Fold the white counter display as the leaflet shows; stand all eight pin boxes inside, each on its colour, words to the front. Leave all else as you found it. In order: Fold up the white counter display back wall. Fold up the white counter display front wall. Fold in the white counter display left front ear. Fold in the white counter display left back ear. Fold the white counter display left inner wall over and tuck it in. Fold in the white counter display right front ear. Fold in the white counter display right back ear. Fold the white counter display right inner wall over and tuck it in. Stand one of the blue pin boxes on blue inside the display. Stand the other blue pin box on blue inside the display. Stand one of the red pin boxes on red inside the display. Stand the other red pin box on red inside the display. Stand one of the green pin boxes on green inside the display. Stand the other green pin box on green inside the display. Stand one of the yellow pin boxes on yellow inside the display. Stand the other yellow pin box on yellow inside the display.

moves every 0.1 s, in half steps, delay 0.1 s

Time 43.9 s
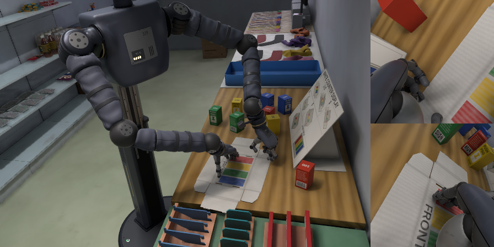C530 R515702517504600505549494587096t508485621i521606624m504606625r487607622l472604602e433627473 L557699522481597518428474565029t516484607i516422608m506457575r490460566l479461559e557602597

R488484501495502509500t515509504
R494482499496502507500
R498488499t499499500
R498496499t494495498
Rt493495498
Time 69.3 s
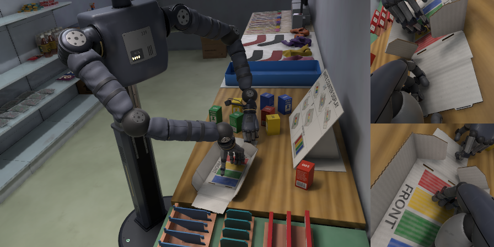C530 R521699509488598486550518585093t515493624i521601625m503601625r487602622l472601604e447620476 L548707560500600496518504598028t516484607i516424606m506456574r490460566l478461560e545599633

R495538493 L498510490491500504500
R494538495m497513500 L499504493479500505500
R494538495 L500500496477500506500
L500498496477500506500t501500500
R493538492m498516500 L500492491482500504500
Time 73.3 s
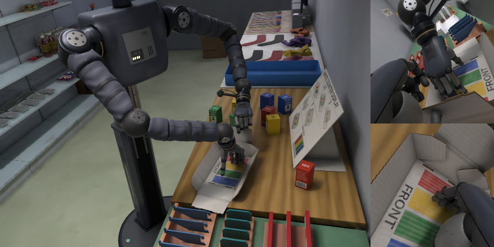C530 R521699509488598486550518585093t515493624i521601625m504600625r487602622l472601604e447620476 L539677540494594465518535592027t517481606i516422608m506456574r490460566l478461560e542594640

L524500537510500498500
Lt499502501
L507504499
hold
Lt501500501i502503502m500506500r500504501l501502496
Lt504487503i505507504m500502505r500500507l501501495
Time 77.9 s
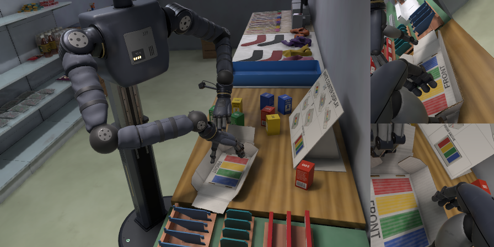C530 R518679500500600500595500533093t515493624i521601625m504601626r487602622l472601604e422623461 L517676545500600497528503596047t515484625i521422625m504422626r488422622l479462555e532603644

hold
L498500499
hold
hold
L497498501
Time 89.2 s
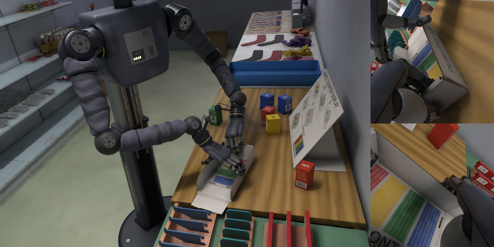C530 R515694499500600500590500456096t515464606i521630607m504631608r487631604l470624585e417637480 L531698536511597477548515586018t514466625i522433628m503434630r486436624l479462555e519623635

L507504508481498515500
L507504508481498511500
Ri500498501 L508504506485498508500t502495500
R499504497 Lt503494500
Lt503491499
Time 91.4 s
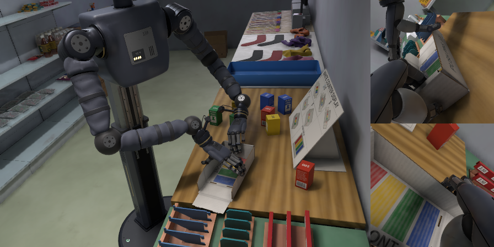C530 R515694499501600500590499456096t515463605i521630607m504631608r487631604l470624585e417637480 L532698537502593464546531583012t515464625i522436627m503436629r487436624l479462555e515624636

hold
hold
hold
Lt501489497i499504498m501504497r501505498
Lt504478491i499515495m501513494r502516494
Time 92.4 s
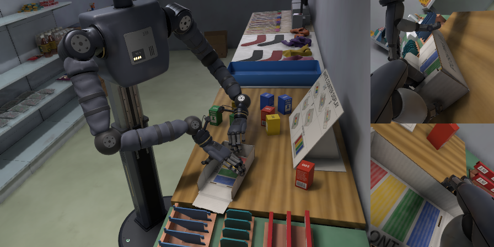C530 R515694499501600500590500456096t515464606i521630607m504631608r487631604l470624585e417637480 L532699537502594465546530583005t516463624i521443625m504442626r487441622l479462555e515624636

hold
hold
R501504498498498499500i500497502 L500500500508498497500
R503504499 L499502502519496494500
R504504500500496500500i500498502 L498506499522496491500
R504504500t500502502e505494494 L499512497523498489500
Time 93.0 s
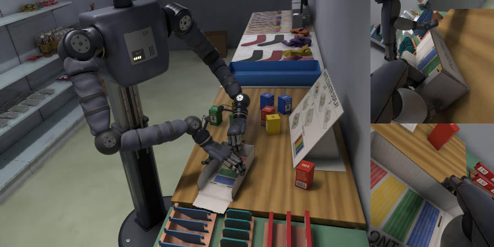C530 R515694500501600500590499457096t514464606i521629607m504631608r487631604l470624585e418637480 L532699538506596473546521586004t515462624i522443625m504443626r487442621l479462555e521622636

L499516497523498494500
Ri501498501 L500520496521498499500
Rt500502501 L501528498515500505500
L503534499511500510500t503478491i499508497m500506497r501509496
R503504499 L502536501508500511500i499509496m501507496r502510495
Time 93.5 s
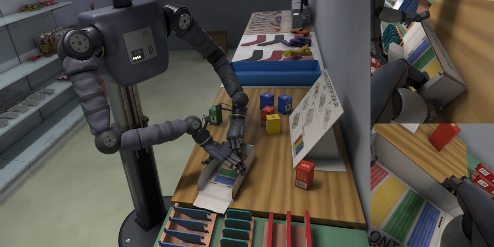C530 R515694500501600500591499458096t514464606i520629608m504631608r487631604l470624585e419636479 L532700537509599489547506588004t515463624i522444625m504444625r487444620l479462554e524622631

Ri501499501 L501540503506498510500i499510496m501508496r502510495
Rt501501501 L501544503i499511495m501508495r502511495l500500502
Rt501500500i502499500 L502544505t502476491m500509495r501511494l500500504
L502544505i498511495m500509495l500500506
Rt501499500
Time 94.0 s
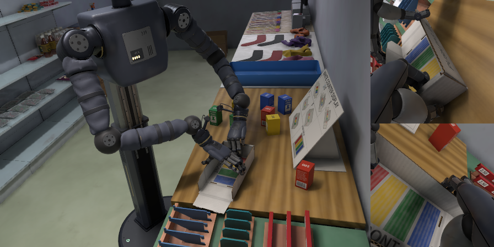C530 R515694500501600500591499458096t514465607i521630607m504631608r487631604l470624585e419636479 L532701536508599489547506588004t516466625i522447624m504447623r486447618l479462552e524623630

Rt501499500 L504544506
hold
Ri500498502 L504544506t501495498i500494501m500493500r499492501l500499503
Lt501524500i499492500m500492499r500491500l500499504
Rt501499500i500498502 Lt505538500i499490502m500491500r499487503l500498506
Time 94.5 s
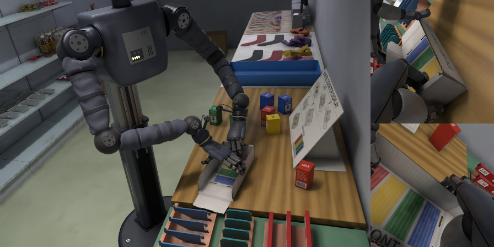C530 R515694500501600500591499458096t515464607i521630607m504631608r487631604l470624585e419636479 L532701536509599488547507588013t516470625i521443624m503442622r485442618l479462551e524623631

L502542510510500512500t508539499i500483503m499484505r499484504l500500507
Rt500500499 L502542510t501522498i500483503m499483505r498484504
Rt500500499 Lt496514497i501482502m499484504r498483502l499501508
Lt494508498i501482500m499486501r498483501
Li501482499m499487500r498483500l500500508
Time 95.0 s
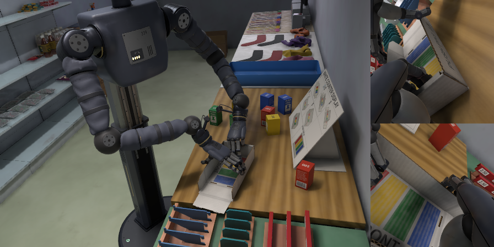C530 R515694500501600500591499458096t515463606i522630607m504631608r487631604l470624585e418636479 L532701536509599487546507588080t517513623i521416627m502419628r483416623l479463553e524623631

Rt500501500 Li500484498m500487499r498483498
Ri499498502 Lt499500500i500488498m500488498r498484497
Li500491498m500488497l500498506
Li501494499m499490497
Rt500501501 Li501495499l499497505
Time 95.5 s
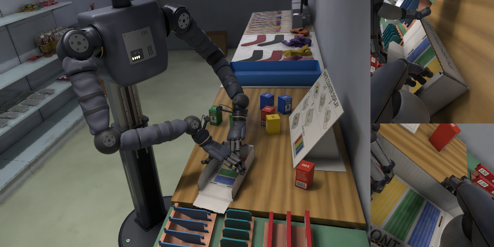C530 R515694500501600500591499458096t515463605i521630607m504631608r487631604l470624585e418636479 L532701536509599487546507588096t515514622i522396625m501399625r480395621l481463553e524623631

Rt500504505i500496502m500495504r500496504l501497504 L502540510l498498505
Rt500505506i500497502r500495505 L502528510m500499500
L500506509l498500507
Rt500504502i500497502m500498500r500495504l501497503 L501462507l498501507
R504502497t500513507i500491505m500495501 L502418501l499502505e536458518
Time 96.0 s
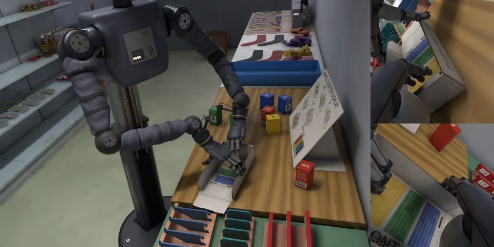C530 R516694500500600500591500458096t515466609i521628608m504626612r487626609l471620589e419636479 L532697537506599491546506589096t515514622i523393624m501396624r480394621l479462559e525621632

Rt501524512i500486507m500492502 L501412498t500499500i499500500m501499501r503499500l500501498
Rt501520511i500489505m500494502r500495502 L498438499503498504500i499501500m502498501r505499501l501500495
R502504501t500514508i500491505m500495503r500495502l500501500 L501470498503490504500r505499501
R506506505t500511506i500492505 L507494495504482502500m502499500r504500501
R516506517t500510505m501494503 L511502492503476504500l500500499
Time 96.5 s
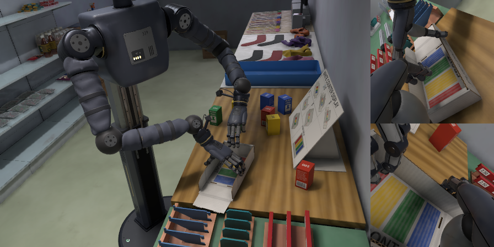C530 R516694500500600500591500458096t515472613i521625610m503624613r487623611l472617592e419636479 L533683537504600493541505591096t515513623i522395624m503394625r485393621l479462555e530614635

R528504530t500508504i500494504m501495502r501497502 L512502490504470504500i499501500
R536504540t501505502i500496502m501497501 L513502491505468503500r501500500
R538504544t501503501i500497502m500498501 L513502491504466502500i500501501
R536504540t502502501r500497501 L513500491503468504500i500502501
R532504534t503501500i500499500m500499500 L513504493504470504500i500500501e464532491
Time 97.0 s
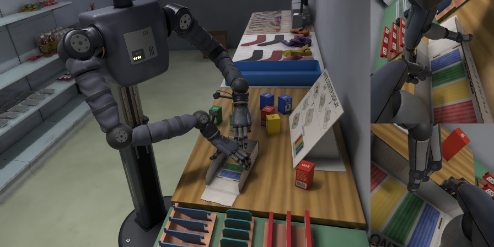C530 R525694510500600500591500459096t514469610i521624611m504623613r488622612l472617592e428637487 L536683534502600498510502599096t515513622i521396625m504394625r488393622l479462555e524620635

R522504522t503500500i500500499m500501500r500499501 L510518494503476504500i500498500e454540485
R512504513 L506536496502484501500e446544482
Rt501502502 L504558497502492501500e449540476
Rr500498501 L501572498e467530477
Rt500503502i500500501 L500558500e485516486
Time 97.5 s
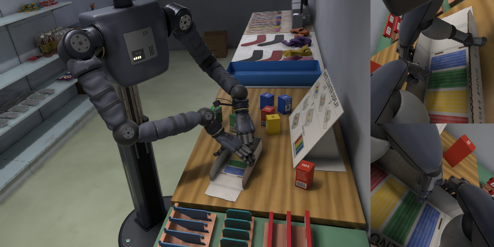C530 R528694513500600500591500458096t515467610i521625610m504624613r488622612l472617592e431636490 L538695533499600500497500600096t515513622i521394624m504394625r488393622l479462555e512630630

Ri500499501m500499500 L500536500e493508492
Rt500504503 L501528498e495506493
Ri500499501 L500530500e496506491
L500530500e496506494
Rt500503501i500498501 L499530502m500499501e496506494
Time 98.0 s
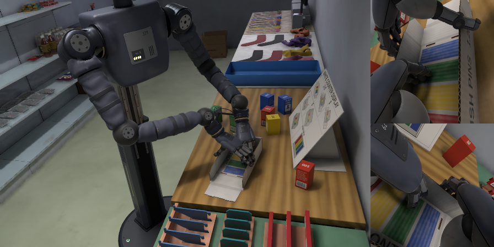C530 R528694513500600500591500458096t515468611i521625611m504623613r487622612l472617592e431636490 L538702533500600499497501600096t515513622i521394624m505395624r488393622l479462555e511632627

Rt500503502i500496502m500498501l500499501 L498530504504500500500m499498502e497506492
Rt500504503i500496503 Lt500496501m498500503
Rt500504503 Lt501494501m497501503
Rt500504502r500497502 Lt501495501
Rm500498501r500497501l500499501 Lt501495501m496500503
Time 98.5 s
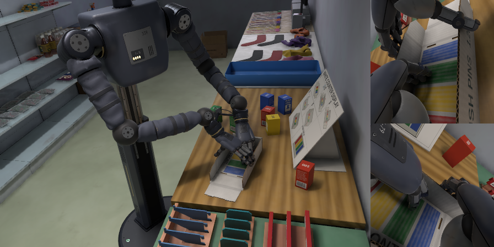C530 R528694513500600500591499458096t515469612i521625611m504623613r487623612l472616593e432636490 L538702533501600497497503600096t515514622i521394624m504396625r488393622l479462555e510632628

R503500499t500501501i500498501m500499501r500499500l500500501
R503498495t500499500i500501499m500501499r500501499l500501499
R494498472500504500500t500498498i500502498m500502498r500502498l500502497e489498481
R484500447500508500500t500497497i500503496m500504496r500503497l499503497e479496467
R474502428500506500500t500497496i500503497r500504497
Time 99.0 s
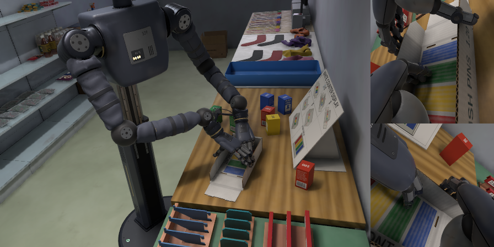C530 R526693510500600500590500457096t515467610i521627610m504625612r487624610l472615594e431636489 L538702533501600496497504600096t515513622i521394624m504397626r488393622l479462555e511632628

R466502422t500497497m500504497r500507494l498507492
R465504433r500505496
R467506454
R471506478
R477506497l499503496
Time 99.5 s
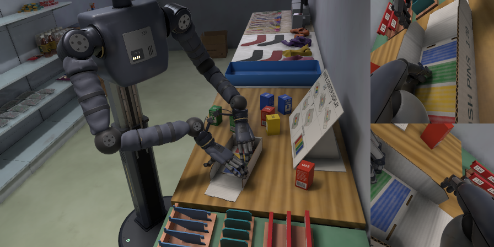C530 R515694494501600500589499455096t515464607i521630607m504630609r487631605l471620589e417636478 L538702532502600496497504600096t514513622i521394624m503397626r488393622l479462555e511632628

R490504502
Ri500499501l499503496
R504504497
Ri500498502l499503496
hold
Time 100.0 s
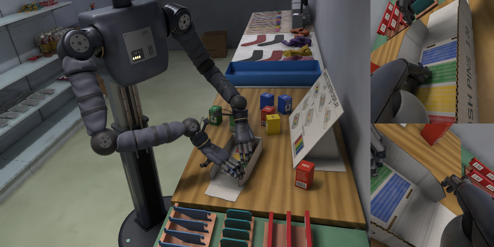C530 R513694494501600500589499455096t515464607i521632606m504630609r487631605l470621588e416636477 L538702532501600496497504600096t514513622i521394624m503397626r488393622l479462555e511632628

Ri500497502l499503496
Rm500499500l499503497
Rt501504505i498492508m500480506r500492504l499502498
Rt503511510i496484513m500445502r500454510l501481514
Rt499520514i496477516m502424477r501419488l506439516
Rt501518511i496481511m503439462r503426464l509421487
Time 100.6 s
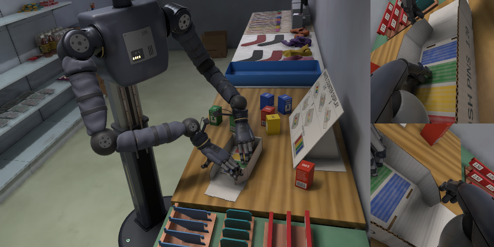C530 R513694494501600500589499455096t516475617i517618618m504572608r483579613l470596603e416636477 L538702532501600496497504600096t514513622i521394624m503397626r488393622l479462555e511632628

Rt502512506r507461457l508443460
Rt500506502i499492503m501493486r502491474l507477461
Ri500495502m500498494r500498491l502497481
Rm500499497r500500495l501500494
Rr500500498
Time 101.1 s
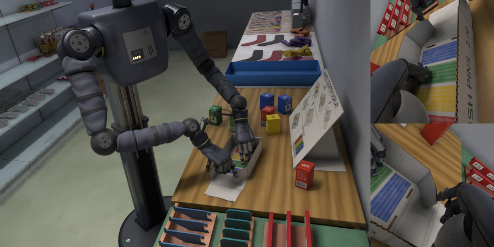C530 R513694494500600500589499455072t516488623i515606624m506544575r490540568l479539561e416636477 L538702532502600496497504600096t514513622i521394624m503397626r488393622l479462555e511632628

Rr500500498l500500499
hold
Rr500500499
hold
Ri501498501
hold
R512504495499498497500i501499500
R522504493496496494500
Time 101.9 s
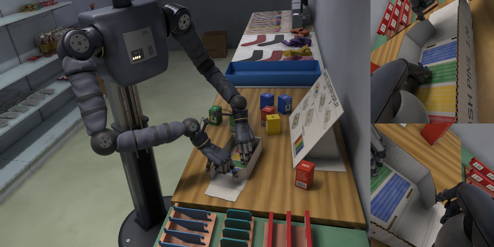C530 R513694494501600500589499455071t515488623i515604624m506543574r490540566l479539560e416636477 L538702532502600496497504600096t514513622i521394624m503397626r488393622l479462555e511632628

R538502492493492487500
R555498494490488479500i500504499e519496498
R560496506490486475500i500506498
R556496526489484472500i500506498
R546496546491486473500i500503499
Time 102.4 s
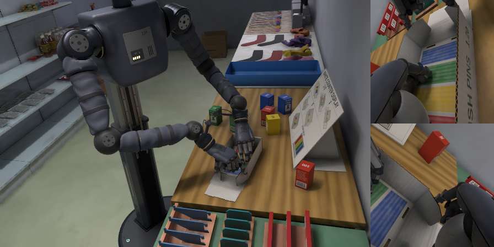C530 R525692495519598493592480465072t514487622i515604624m506543574r490540566l479539560e420636480 L538702532502600496497504600096t514513622i521394624m503397626r488393622l479462555e511632628

R534496557493488478500
R519498564497492485500t502502501
R503500564498496490500
R494502542
R498502508t502500499
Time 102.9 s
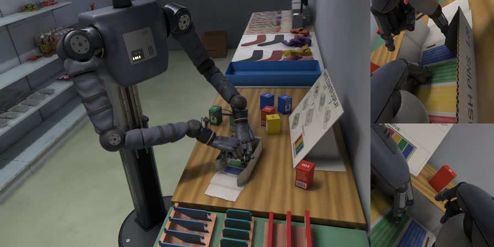C530 R530691511535593490590464474070t515489623i515606624m506543574r490540566l479539560e419640490 L538702533501600496497504600096t514513622i521394624m503397626r488393622l479462555e511632628

R494502463500502504500t502499499e494492472
R480500425504506511500e483484444
R472504410508510520500t501498499e485478441
R473510417511516530500t500499500e501476449
R482510444511514528500t499499500
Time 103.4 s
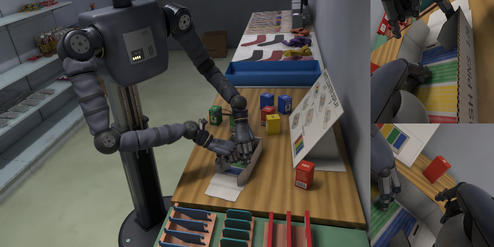C530 R525691499527596491591472470071t517489623i515606624m506543574r490540566l479539560e416638481 L538702533501600496498504600096t514513622i521394624m503397626r488393622l479462555e511632628

R495508475t498499501
hold
hold
hold
hold
